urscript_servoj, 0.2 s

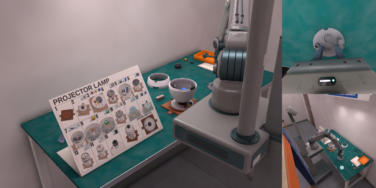R joints 63 51 11 107 -22 24 -51, 339 -396 24, -1 0 -100, 26 -97 0, 40. Torso joints 589. Base. Camera -414 937 790, 63 -61 -48, -72 -69 -5
servoj([1.1039, 0.8818, 0.1906, 1.8746, -0.3810, 0.4255, -0.8915])
rq_move(163)
set_torso([0.589])
set_base([0.000, 0.000, 0.0000])

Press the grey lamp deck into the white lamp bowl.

servoj([1.0986, 0.8971, 0.1833, 1.8709, -0.3845, 0.4108, -0.8876])
